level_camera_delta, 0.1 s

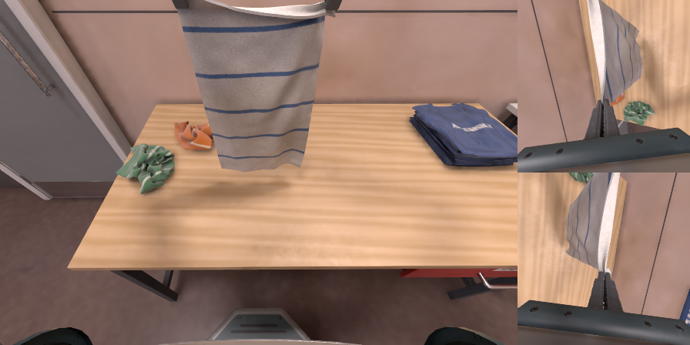R 130 87 467, 0 82 57, 1 -57 82, 3. L -136 84 466, 0 82 58, 0 58 -82, 3. Base. Head 0 50. Camera 1439, 0 77 64, 100 0 0

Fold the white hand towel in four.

R501500499500500500503 L501500499500500500499 B527447501
